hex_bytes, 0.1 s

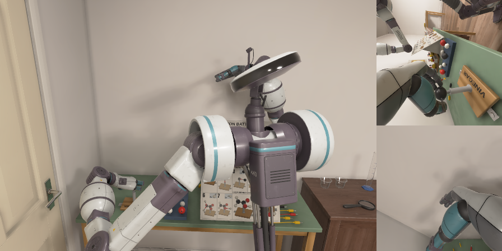R 172 215 1467, -93 38 2, 7 13 99, 119, tips 21 -14 152, 30 130 154, 6 130 155. L -299 795 1278, 7 59 81, -100 3 6, 46, tips 22 -25 153, 35 -92 155, 9 -90 154. Base. Camera 926, 0 32 95, 100 -1 0

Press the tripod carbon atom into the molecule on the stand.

8008008008008008000008008008008008008008008008007FE7FA7E88008008009798088108048008008008007F4800800800800
